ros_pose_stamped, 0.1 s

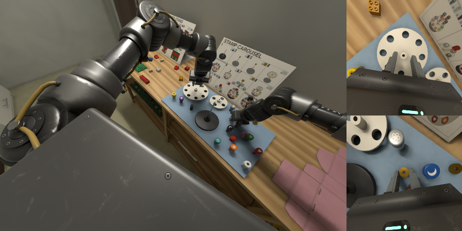R 604 -68 24, 32 19 -93, 50 -87 0, 25. L 690 224 86, 35 15 -93, 38 -92 0, 36. Camera 110 38 597, 47 30 -83, 54 -84 0
right_pose: {position: {x: 0.6042, y: -0.0683, z: 0.0243}, orientation: {x: -0.948, y: -0.253, z: -0.184, w: 0.051}}
right_gripper: {position: 0.0247}
left_pose: {position: {x: 0.6896, y: 0.2240, z: 0.0860}, orientation: {x: -0.963, y: -0.190, z: -0.188, w: 0.040}}
left_gripper: {position: 0.0357}

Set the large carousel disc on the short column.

right_pose: {position: {x: 0.5985, y: -0.0590, z: 0.0451}, orientation: {x: -0.948, y: -0.253, z: -0.184, w: 0.051}}
right_gripper: {position: 0.0198}
left_pose: {position: {x: 0.6898, y: 0.2241, z: 0.0862}, orientation: {x: -0.963, y: -0.190, z: -0.188, w: 0.040}}
